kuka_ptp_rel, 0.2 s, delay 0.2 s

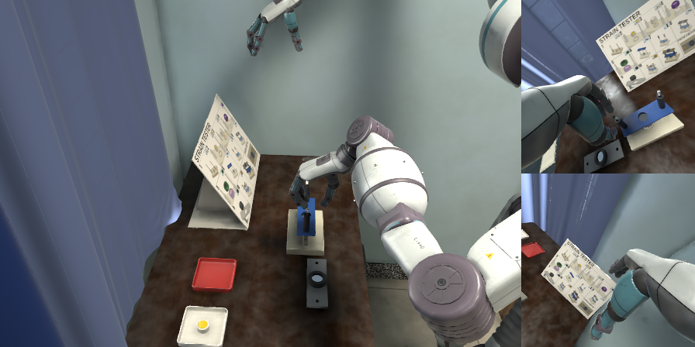R joints -4 146 -36 109 33 17 101, 529 -625 470, 0 0 -100, 100 0 0, 119, tips 21 -14 152, 30 130 154, 6 130 155. L joints 67 14 -87 113 22 -91 80, 506 -201 196, 2 -1 -100, -97 25 -2, 31, tips 21 -32 153, 34 -83 154, 9 -83 154. Torso joints 560. Base. Camera 786 710 976, -12 -80 -59, -99 16 -2

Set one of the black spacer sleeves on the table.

R: PTP_REL {A1 -0.11, A2 -0.03, A3 0.03, A4 -0.02, A5 0.00, A6 -0.03, A7 0.00}
L: PTP_REL {A1 -0.16, A2 -5.15, A3 -0.31, A4 -4.49, A5 -0.39, A6 -0.53, A7 0.44}
L: GRIP(28.7)
L: SET_thumb({thumb_x -0.1, thumb_y 1.5, thumb_z 0.4})
L: SET_index({index_x 0.0, index_y -1.4, index_z 0.4})
